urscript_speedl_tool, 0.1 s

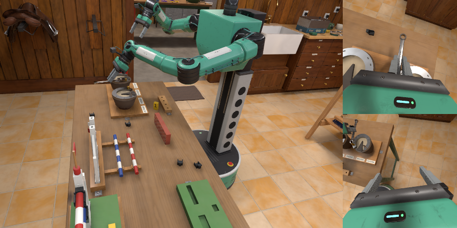R -196 432 1612, -44 82 -36, -63 0 77, 110. L -285 575 1187, -56 78 -26, -42 0 91, 13. Base. Camera 698, 5 55 84, 100 -9 0

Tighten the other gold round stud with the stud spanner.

speedl(in_tool([0.000, 0.000, 0.000, 0.00, 0.00, 0.00]), a=5) # right
rq_move(0) # right
speedl(in_tool([-0.015, 0.010, -0.008, 0.03, -0.01, -0.04]), a=5) # left
rq_move(255) # left
set_base([0.000, 0.000, 0.00])
